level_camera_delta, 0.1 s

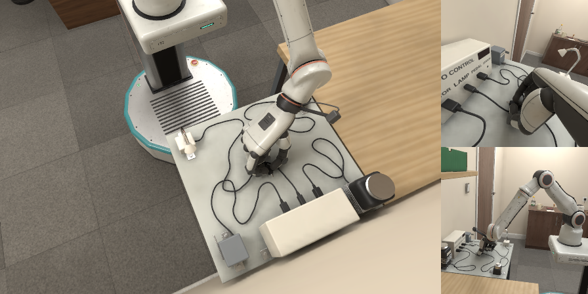R 135 734 231, 17 91 -38, -91 0 -42, 0, tips 25 51 155, 26 80 157, 9 62 96, -14 58 86, -30 57 77. Base. Camera 1537, 0 92 38, 100 0 0

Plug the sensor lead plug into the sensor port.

R500500499500500500501t500507497i501494497m500500496r500501496l500501497 B500500500
